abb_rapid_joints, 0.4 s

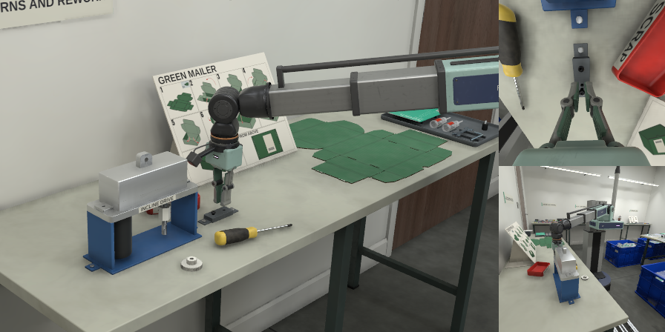R joints 55 80 160 160 0 -80 125, 487 -629 827, 0 0 -100, 0 -100 0, 9. Torso joints 704. Camera 1678 520 1581, -69 -62 -38, -68 73 5
MoveAbsJ [55.2,79.7,159.6,159.7,0.0,-79.9,124.7], vmax, fine, tool0;
g_MoveTo 9.4;
Set_torso [704.1];

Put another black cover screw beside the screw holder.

MoveAbsJ [55.2,78.7,160.9,161.0,0.0,-78.9,124.7], vmax, fine, tool0;
g_MoveTo 0.4;
